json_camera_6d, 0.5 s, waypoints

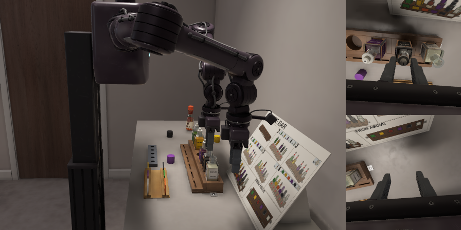R 178 142 884, -3 96 27, -7 27 -96, 50. L 136 115 1152, -3 96 27, 8 27 -96, 28. Base. Camera 1432, 3 -96 -27
{"right": {"position": [0.178, 0.142, 0.884], "rotation": [0.997, 0.048, -0.061, -0.072, 0.270, -0.960], "gripper": 0.050}, "left": {"position": [0.136, 0.115, 1.152], "rotation": [0.997, 0.006, 0.082, 0.077, 0.273, -0.959], "gripper": 0.028}, "base": [0.000, 0.000, 0.000]}

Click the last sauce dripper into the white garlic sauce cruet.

{"right": {"position": [0.178, 0.142, 0.884], "rotation": [0.997, 0.048, -0.060, -0.071, 0.271, -0.960], "gripper": 0.050}, "left": {"position": [0.138, 0.087, 1.145], "rotation": [0.997, 0.006, 0.082, 0.077, 0.273, -0.959], "gripper": 0.028}, "base": [0.000, 0.000, 0.000]}
